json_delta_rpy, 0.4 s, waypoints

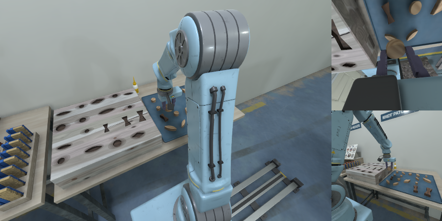R 465 -79 149, 1 0 -100, -1 -100 0, 38. Base. Camera 12 148 629, 63 -32 -71, -45 -89 0

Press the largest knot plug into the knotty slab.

{"arm": {"position": {"x": 42.0, "y": 146.1, "z": 11.0}, "rotation": {"roll": 0.1, "pitch": 0.0, "yaw": 0.1}, "grip": 0.39}}
